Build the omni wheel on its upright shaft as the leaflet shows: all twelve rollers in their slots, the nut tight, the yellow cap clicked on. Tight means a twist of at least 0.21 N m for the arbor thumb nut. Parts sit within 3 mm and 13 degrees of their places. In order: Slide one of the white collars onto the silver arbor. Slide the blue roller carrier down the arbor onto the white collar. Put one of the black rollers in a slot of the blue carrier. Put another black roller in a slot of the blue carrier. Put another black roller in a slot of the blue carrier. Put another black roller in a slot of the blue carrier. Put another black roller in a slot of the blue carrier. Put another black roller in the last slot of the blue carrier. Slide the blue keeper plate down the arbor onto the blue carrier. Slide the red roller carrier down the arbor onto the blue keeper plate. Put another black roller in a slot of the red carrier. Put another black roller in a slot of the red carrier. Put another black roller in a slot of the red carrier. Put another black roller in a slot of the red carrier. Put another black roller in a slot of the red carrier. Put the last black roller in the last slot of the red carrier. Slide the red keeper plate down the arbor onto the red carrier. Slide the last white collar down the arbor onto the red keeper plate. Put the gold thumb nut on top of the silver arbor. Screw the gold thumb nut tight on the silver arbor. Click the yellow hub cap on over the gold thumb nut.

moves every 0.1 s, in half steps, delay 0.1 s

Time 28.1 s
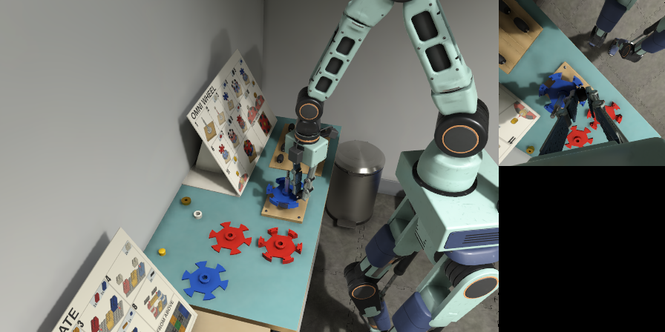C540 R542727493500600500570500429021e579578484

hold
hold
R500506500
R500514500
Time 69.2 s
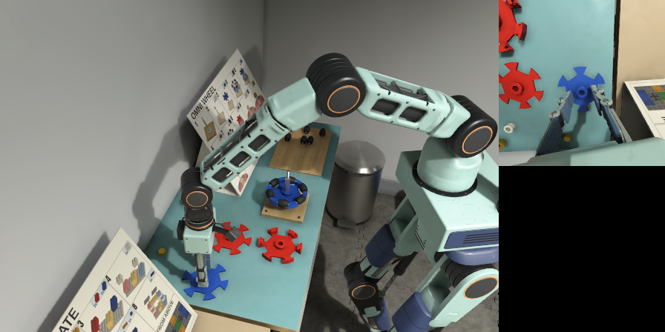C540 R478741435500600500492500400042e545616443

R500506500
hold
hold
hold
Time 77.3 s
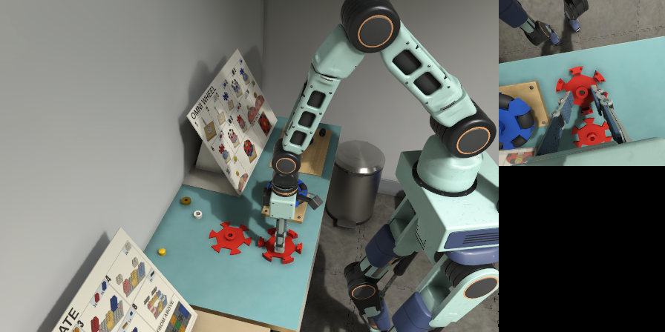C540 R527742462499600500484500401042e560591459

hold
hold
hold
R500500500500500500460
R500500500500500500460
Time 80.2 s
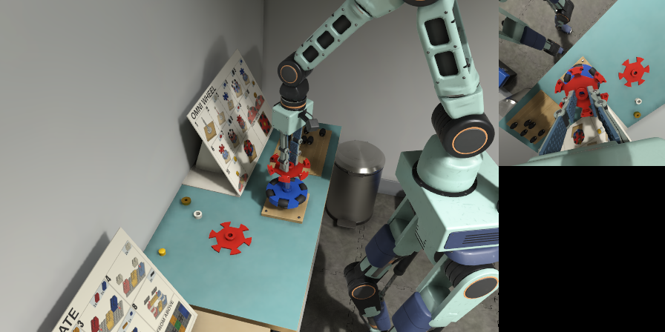C540 R533707501500600500432500427027e584573471

R500516500
R500532500
R500538500
R502532499501502502500
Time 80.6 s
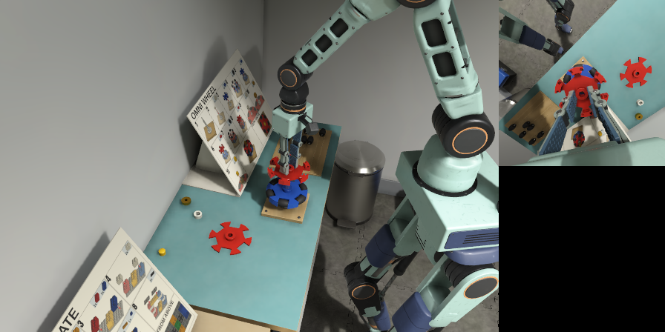C540 R533711501500600500432500427027e582575471

R500522500
R500520500
R500528500
R501538502
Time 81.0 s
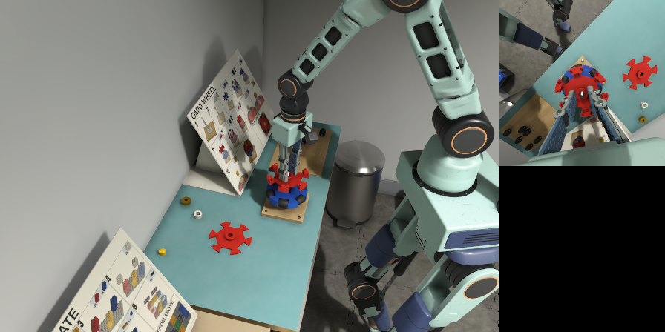C540 R533717501499600500431500428027e578577472

R501536502
R501526502
R501514502
hold
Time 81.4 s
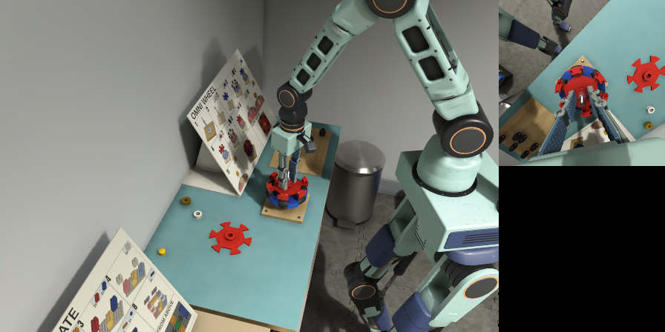C540 R533724501499600500431500428027e572580474

hold
R501500502500500500510
R501500502500500500504
R500496500
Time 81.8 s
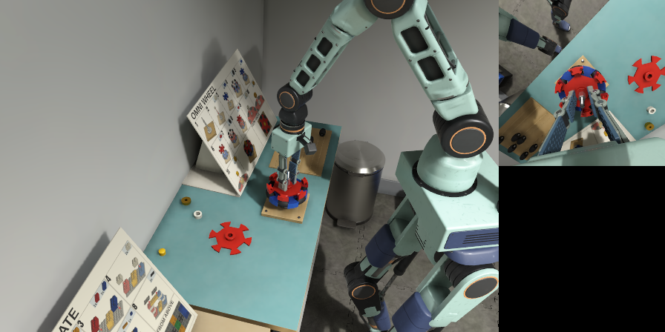C540 R533725501499600500431499427030e572581474

R499480498
R500458500500502500500
R500432504500510500500
R501418513499518498500
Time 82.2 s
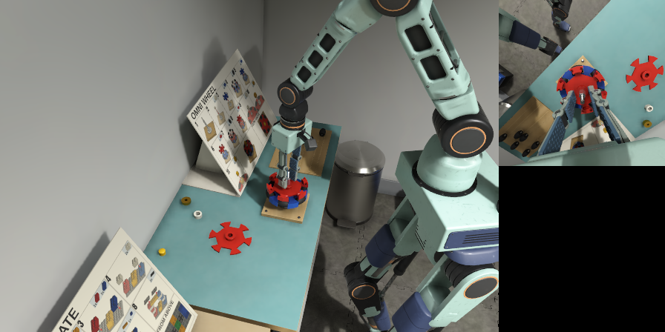C540 R533720501499600500431499428031e575578473

R502430541499526498500
R505456570500532500500
R507492587500536500500e481512519
R508522589500536500500e457526529
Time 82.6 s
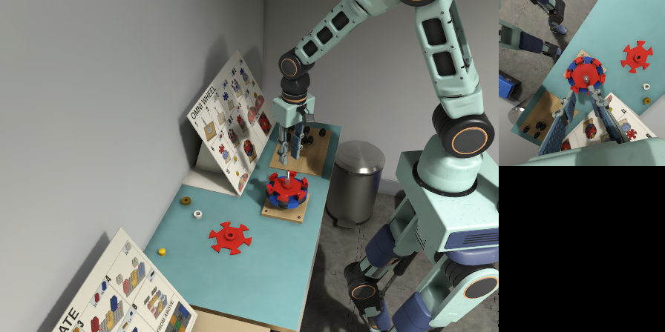C540 R534706510499600500418499442031e584574472

R506536590502534499500
R506538590502534499500
R507536587500534500500
R508538589501534502500
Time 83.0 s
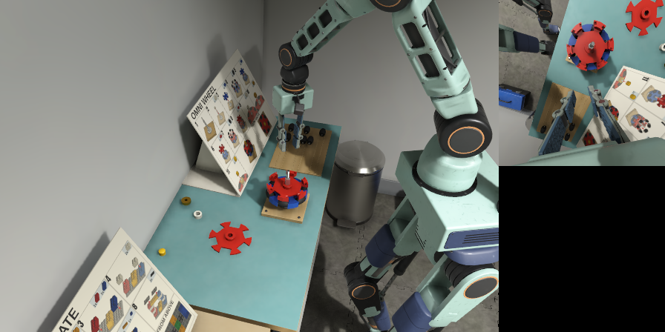C540 R536712529500600500406500466031e574580480

R508538589503534501500
R508538589503536501500
R507538587501534502500
R507536587501534502500
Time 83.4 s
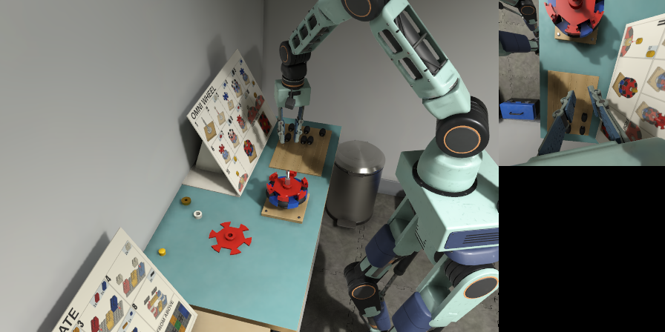C540 R538720549500600500400500492031e565590492

R507536587503534501500
R507538585503532501500
R507538580501526502500
R507534569501520502500
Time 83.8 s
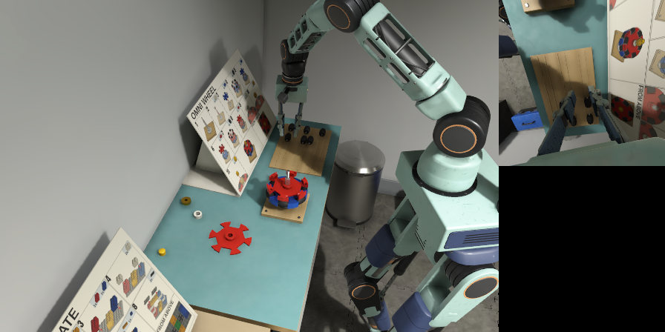C540 R539729568500600500402500518031e560602505

R504526545
R501520525503504501500
R500510512
R499502503
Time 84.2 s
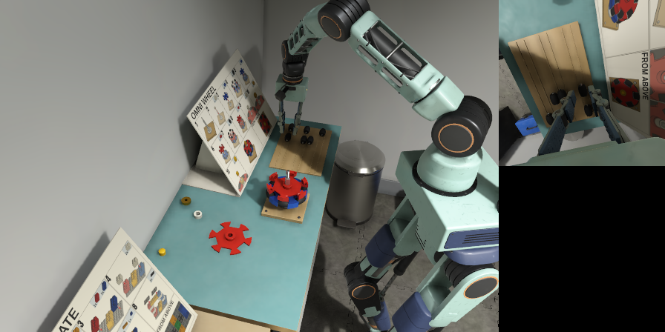C540 R540735579500600500404500527031e559611513

hold
hold
R499514498
R499528498
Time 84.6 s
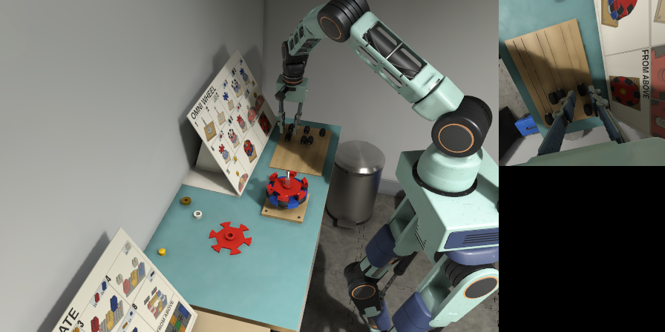C540 R540735580499600501404499527031e559611513

R500530500
R498520501
R500510500
hold
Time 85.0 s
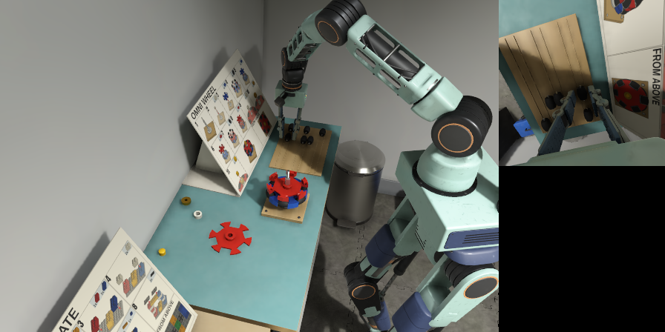C540 R540741580500600501404499527031e558614514

hold
R500500500
R500500500500500500469
hold
hold
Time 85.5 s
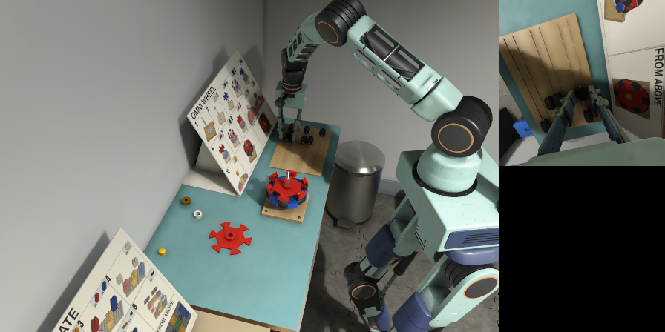C540 R540741580499600501404499527031e558614515

hold
hold
hold
R499498498
R496484490
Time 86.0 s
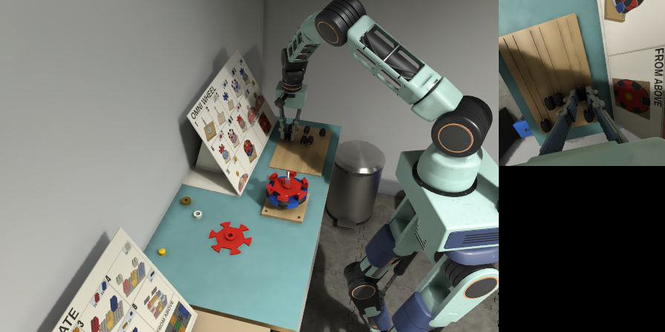C540 R540741580500600501404499527021e558614515

R494468478
R488460449
R483460422
R479464408499500498500
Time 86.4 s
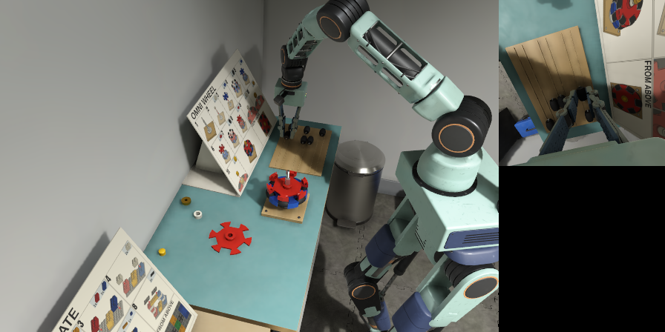C540 R539735574499600501404499527021e559608509

R478468406
R476470407
R477472404
R477472404
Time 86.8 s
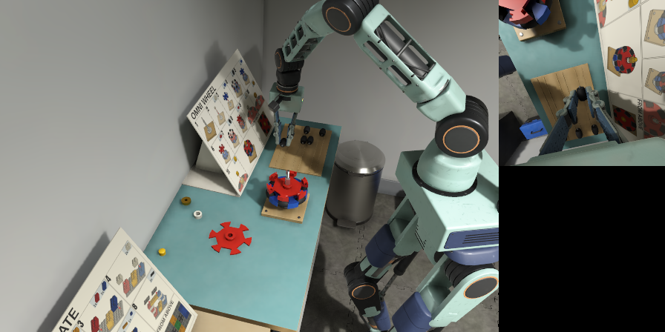C540 R533728553499600501404499527021e559598494

R478470406
R478470406
R477472404
R477474404
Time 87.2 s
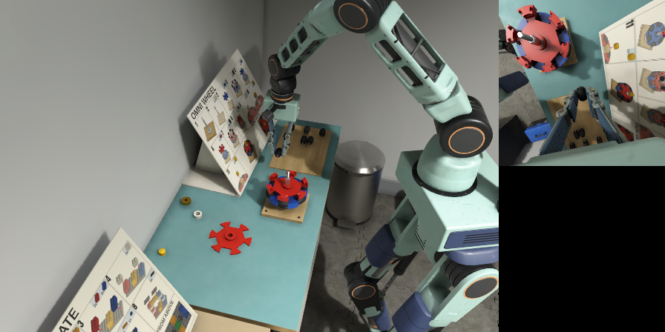C540 R528721532499600501404499527021e562590479

R478476406
R478486410e512488443
R482498424e505496455
R488512453e497504476
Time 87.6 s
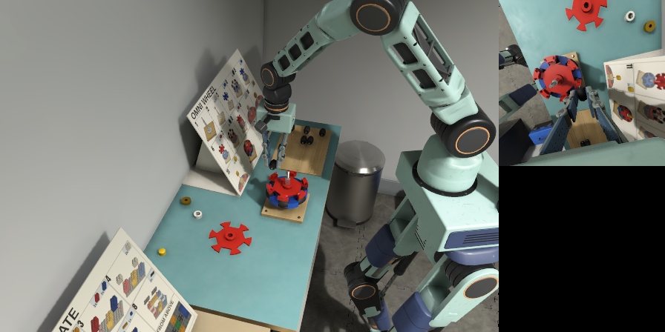C540 R523717511500600501404499527021e566585465

R495522480
R499516494
hold
hold
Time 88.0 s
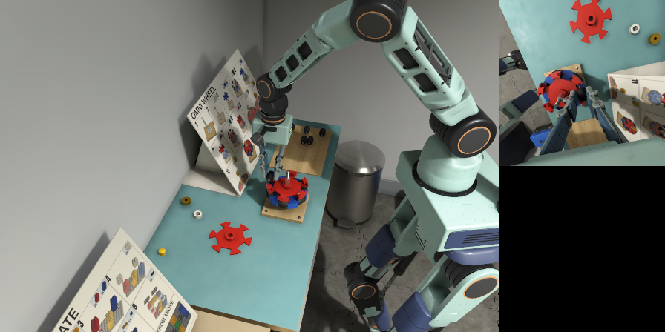C540 R521720505500600500404500527021e564586462

R500500500
R500502500
R501508497
R501514497
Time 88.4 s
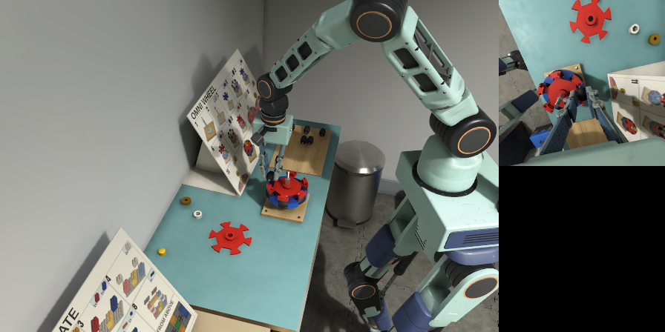C540 R521720505500600500404500527021e565586462

R500516500
R500514500
R500510500
R500508500
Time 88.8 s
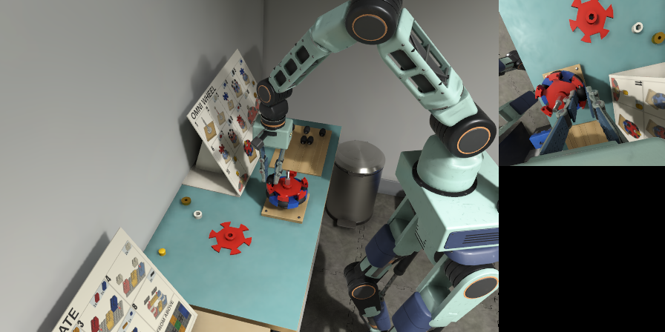C540 R521723504500600500404500527021e563588463

hold
hold
hold
R500500500500500500510
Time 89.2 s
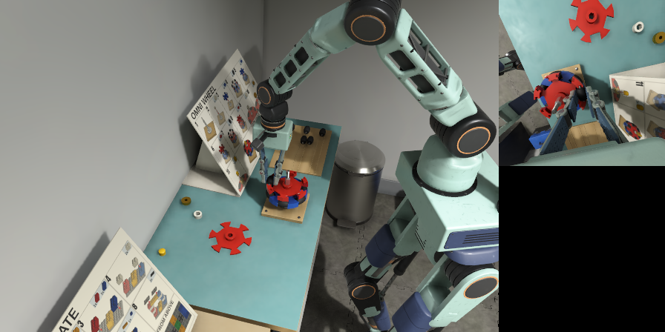C540 R521724504500600500404500527021e562588463

hold
hold
hold
R502492503
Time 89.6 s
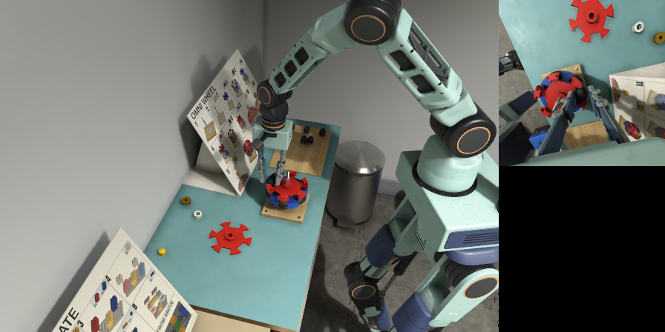C540 R521724504500600500404500527031e562588463

R505474511
R514470534
R527484568
R536502590
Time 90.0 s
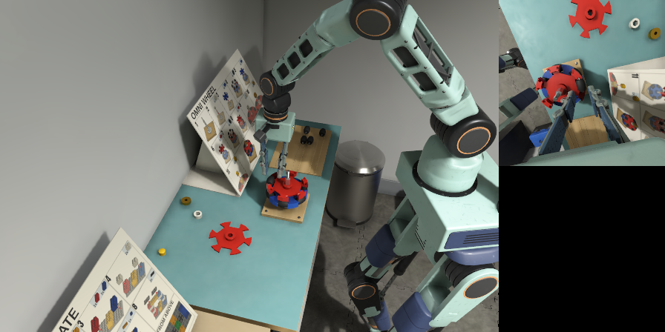C540 R524720510499600500404499527031e565586464

R538512596
R540516595
R539518594
R537518595
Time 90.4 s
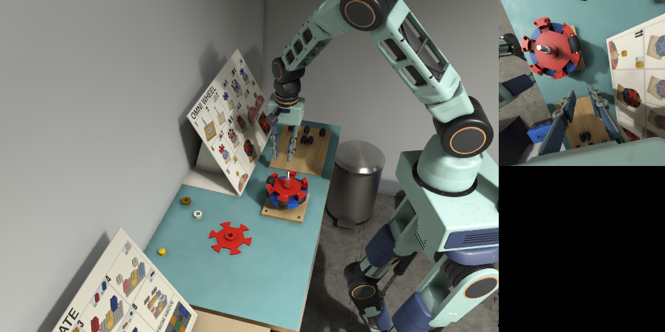C540 R533722531500600500404500527031e563588477

R538518596
R539518598
R540518595
R540518595
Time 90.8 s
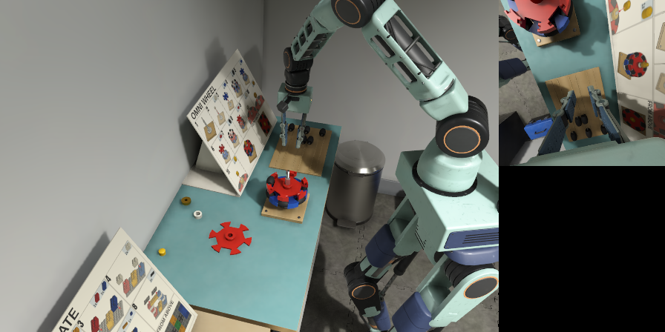C540 R541726552500600500404500527031e562593492

R538518596
R537518595
R538518596
R536518590
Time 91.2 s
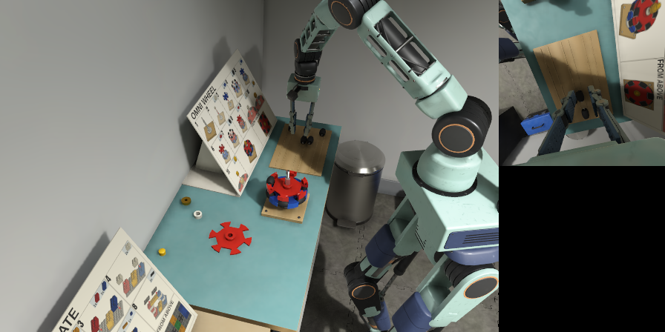C540 R550730573500600500404500527031e564601508

R534518582
R526518562e506536541
R516518542
R508512521
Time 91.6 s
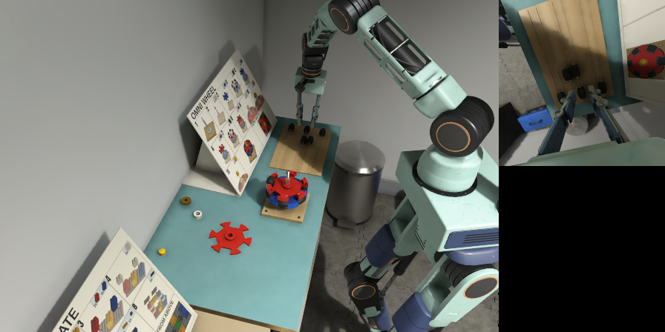C540 R556734589500600499404500527031e566609520

R502504508
hold
hold
R501516497
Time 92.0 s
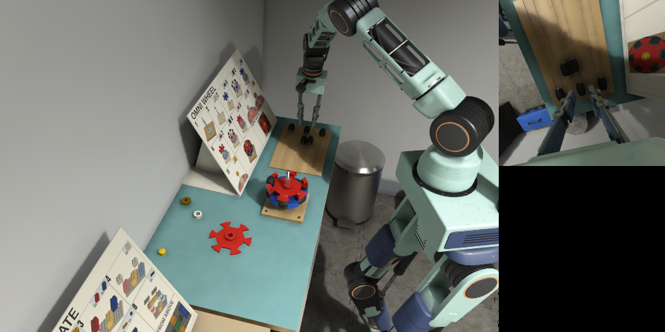C540 R557735591500600500404500527031e566612522

R502528496
R502530496
R500522500
R500512500
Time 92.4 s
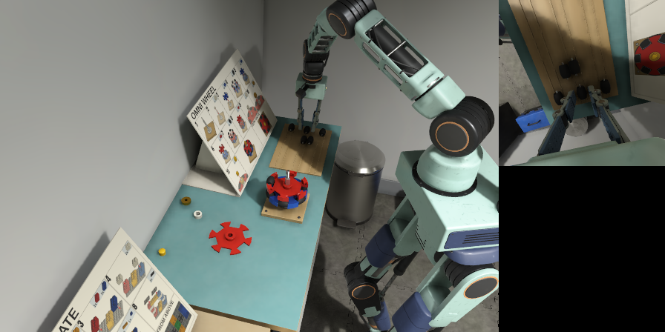C540 R557740590500600500404500527031e566614523

hold
hold
R499500498500500500469
hold
R500500500
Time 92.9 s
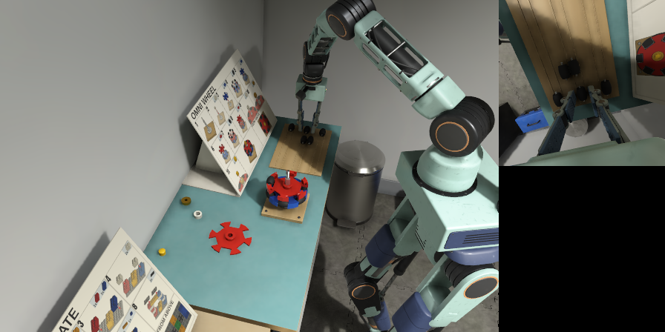C540 R557741590500600500404500527030e566615524

hold
R500496500
R499480494500498500500
R497464483500496500500
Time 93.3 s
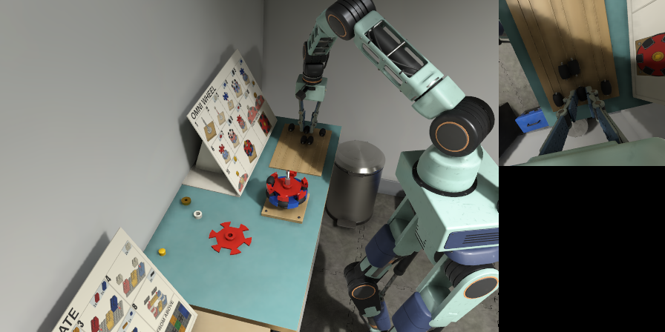C540 R557741590500600500404500527021e566615523

R492458456500486500500
R488460427500474500500
R485468413499468498500
R483476412499466498500
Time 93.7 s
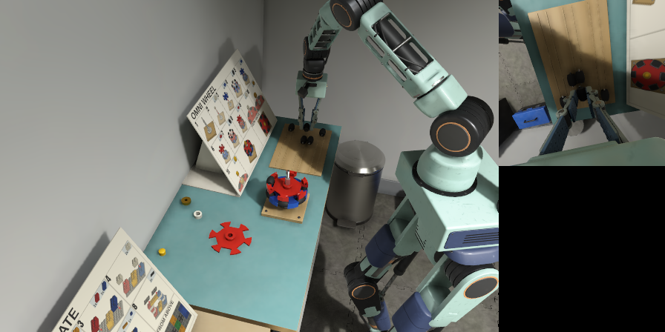C540 R556733581499600501401499516021e567604516

R483480412499464498500
R485478411497464499500
R485478411497464499500
R485480413499464498500
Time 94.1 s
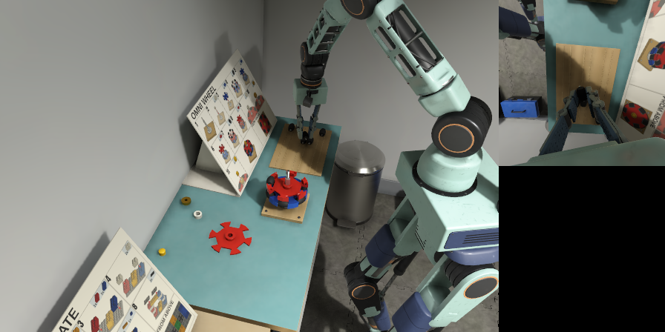C540 R552728561499600501401499489021e569593504

R482480410499464498500
R484480409499466498500
R485480411497464499500
R485480411497464499500
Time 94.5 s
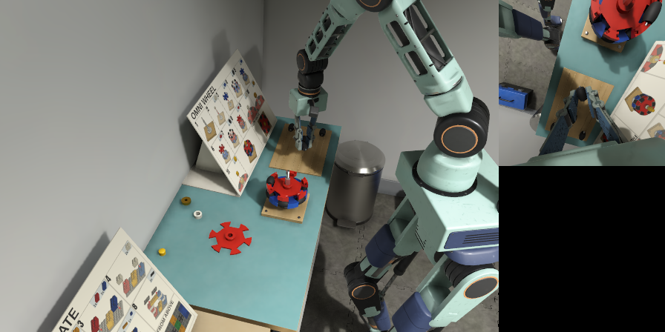C540 R548723542500600501407500463021e573584492

R483480412500464500500
R483482412500466500500
R486486415497470499500
R487494426497478499500
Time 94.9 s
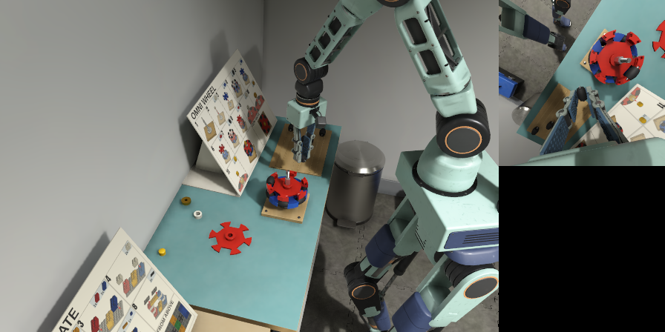C540 R545719522499600501421500439021e578578482

R490506450499488498500
R494512471500494500500
R497510488
hold
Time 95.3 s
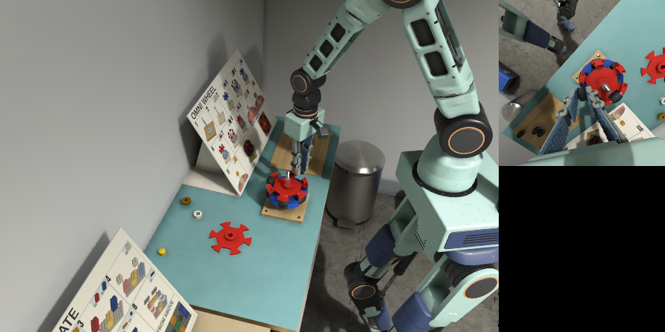C540 R542720510500600501428500430021e579577477

hold
hold
R500506500
R500514500
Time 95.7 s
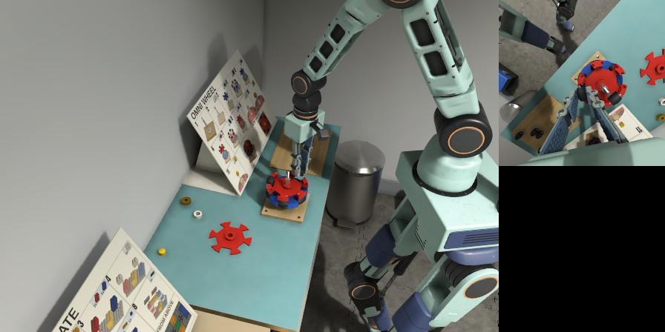C540 R542720510499600500428500430021e579577477

R498518501
R500516500
R500510500
R500508500
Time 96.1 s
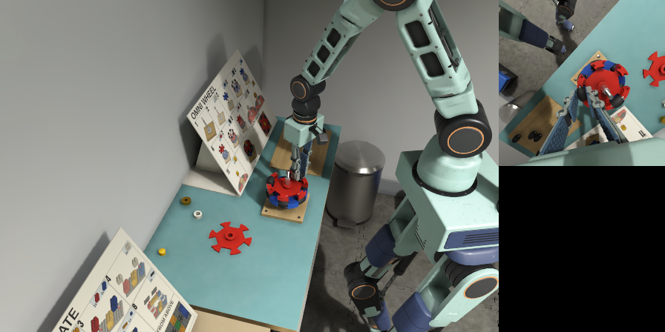C540 R542724510500600500428500430021e576579478

hold
hold
hold
R500500500500500500510
hold
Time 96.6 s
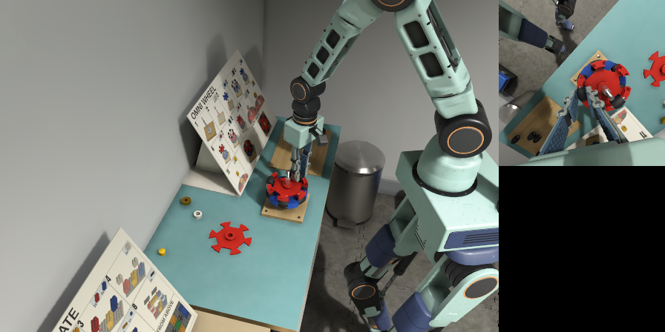C540 R542724510499600500428500430021e575579479

hold
hold
R501496502
R502480503
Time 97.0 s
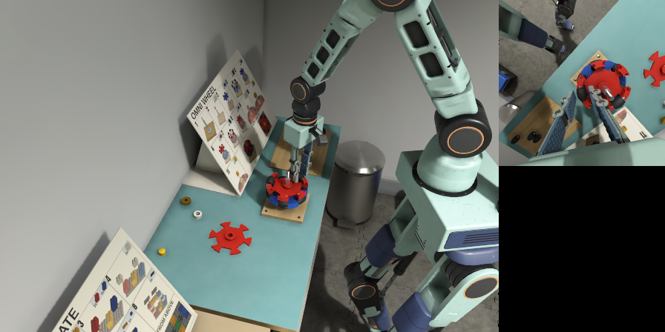C540 R542724510499600500428500430031e575579479

R505464511500504500500
R514470543500514500500
R527486575500522500500
R530504587499530498500
